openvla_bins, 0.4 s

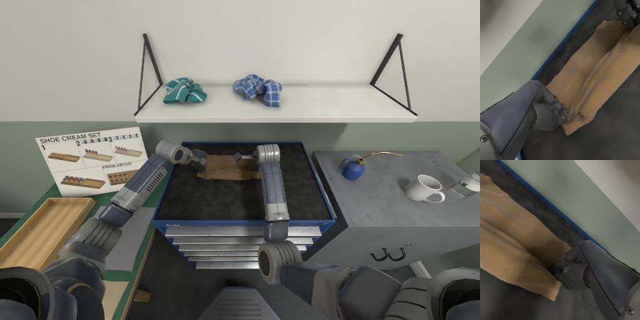R 76 45 750, 0 70 72, 0 -72 70, 0, tips 13 46 123, 21 54 126, 4 51 125, -12 47 122, -28 49 109. L -179 43 751, 0 69 72, -34 67 -65, 0, tips 15 -40 125, 22 -49 125, 5 -49 126, -13 -47 122, -27 -49 110. Base. Head 0 46. Camera 1548, 0 -70 -72

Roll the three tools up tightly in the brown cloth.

130 128 128 128 128 128 1 128 128 128 128 128 128 128 128 128 128 128 128 128 128 128 125 128 128 128 128 128 0 128 128 128 128 128 128 128 128 128 128 128 128 128 128 128 128 128 128 128 128
